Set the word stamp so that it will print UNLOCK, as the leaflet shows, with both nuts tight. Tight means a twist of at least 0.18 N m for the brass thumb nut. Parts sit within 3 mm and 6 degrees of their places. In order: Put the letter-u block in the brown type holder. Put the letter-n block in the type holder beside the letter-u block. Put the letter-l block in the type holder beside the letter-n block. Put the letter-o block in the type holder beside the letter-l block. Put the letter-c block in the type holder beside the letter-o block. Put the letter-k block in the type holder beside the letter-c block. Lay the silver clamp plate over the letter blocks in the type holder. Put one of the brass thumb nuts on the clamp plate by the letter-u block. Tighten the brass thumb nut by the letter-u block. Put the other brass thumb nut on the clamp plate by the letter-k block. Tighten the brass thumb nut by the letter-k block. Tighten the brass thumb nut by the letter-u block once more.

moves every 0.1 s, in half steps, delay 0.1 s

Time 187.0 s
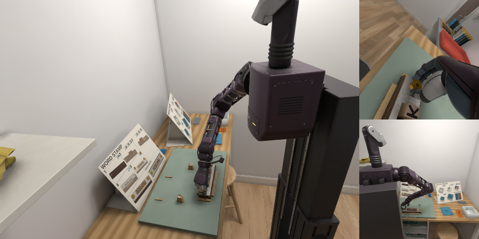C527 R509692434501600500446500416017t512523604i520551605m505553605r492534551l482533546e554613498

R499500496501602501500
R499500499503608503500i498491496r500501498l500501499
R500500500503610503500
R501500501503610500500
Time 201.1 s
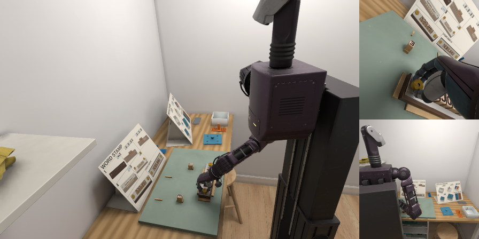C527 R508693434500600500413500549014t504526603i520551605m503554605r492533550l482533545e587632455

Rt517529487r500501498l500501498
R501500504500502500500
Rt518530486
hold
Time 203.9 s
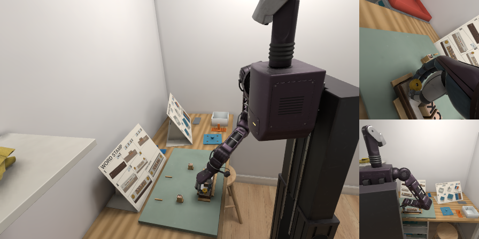C527 R508693434500600500401500485020t512521604i520554605m505554605r492534555l482533550e579625481

R500500497501564501500t504532487i498485495m499484493e544530417
R499500499503570500500i498487495m499484492l501500498
R497500500503566500500t507530487i498486495m499482491r500500498l500500498
R499500501501560499500i498488495m499481491r500500498
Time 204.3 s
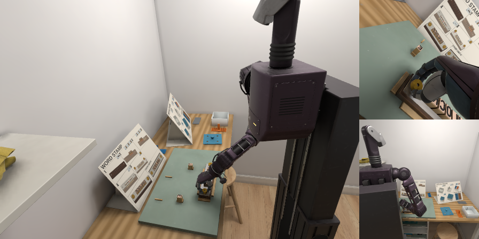C527 R508693434500600500404500529016t506525604i520551604m505555606r492534552l483533547e586631463

R500500503500552500500t512530487i498489496r500500498l500500498e504512439
R501500501500532500500i497488495r500500498
hold
Rt515529487i496488495r499500498l500501498
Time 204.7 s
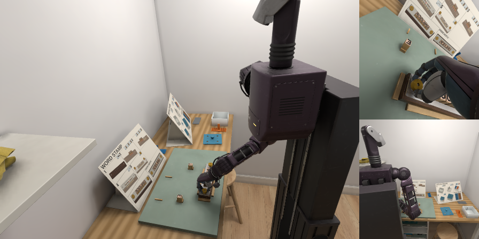C527 R508693434500600499414500552013t505526603i522550604m502553605r492534550l482533545e587633455

hold
Rt516529487m502482491r500501498
Rt509515496i498494498m501490496r500500499
R500500503t500501500i501500500m500499500r501500501l500499501
R500500503501494499500t500498500i501502500m500502500
R500500503501486499500t500496500i501504500m500504500r500500501
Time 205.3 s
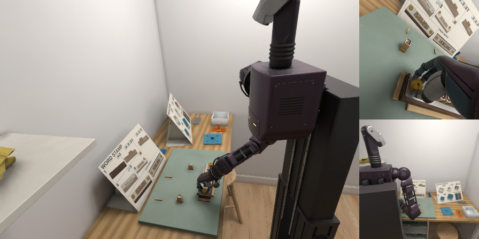C527 R508693434500600500414500550016t503524603i522551604m502554606r492534549l482533544e586633455

R499500501500462500500t503493500i500508500m500507500r500500502l500500501
R499500499500430500500t507493501i499509501m502506500r500499502l500500503e480478600
R499498499500406500500t507496501i498506501m502503500r500499503
R499498499500398500500m503501500l501499502
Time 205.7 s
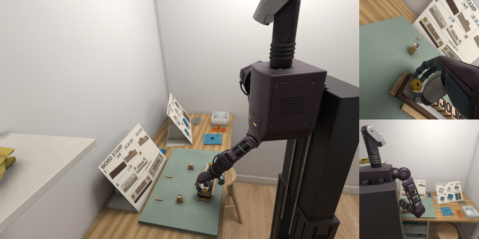C527 R508693434500600501401500511031t509517604i522561605m503561605r492533551l482533547e583629472

R499498499499396499500t503501500i498500500l500500501
R500498497499396499500m501500500r500500502l500500501
R500498500499418499500l500500501
R500500503499456499500l500500502
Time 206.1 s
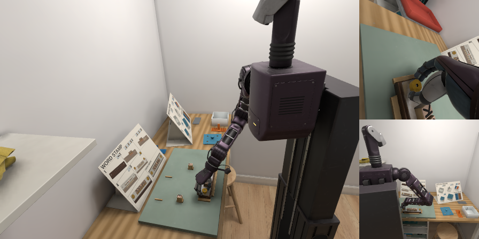C527 R508692434499600501416500446030t512518604i520561605m505561605r492533554l482532548e566619493

Rr499501502
hold
hold
hold
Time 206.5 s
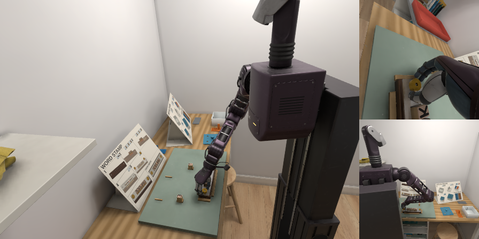C527 R508692435500600501419500442030t512518604i520561605m505561605r491534555l482532550e563617495

hold
hold
R501500499
hold
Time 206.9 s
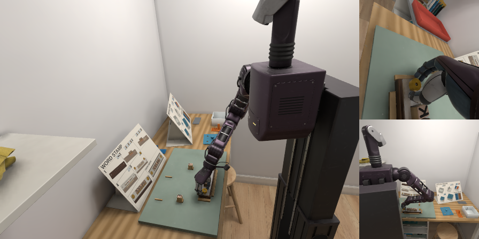C527 R508693435500600501419500441030t512518604i520561605m505561605r491534556l482533550e563617495

hold
hold
R502498496t500504500i500495500m500495500
hold
R502500496500502500500i500495500m500495500
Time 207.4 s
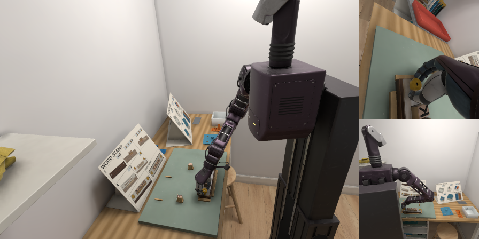C527 R509692434500600501419500441024t512521604i520557605m505557605r491534556l482533550e564617495

R500502497t500503501i500495500m500495500
R500502497500502500500t500503501i500495500m500499500
R500502500500504500500t500504500i500495500
R501502499500518500500t501507498i499497499m500496498e516508491
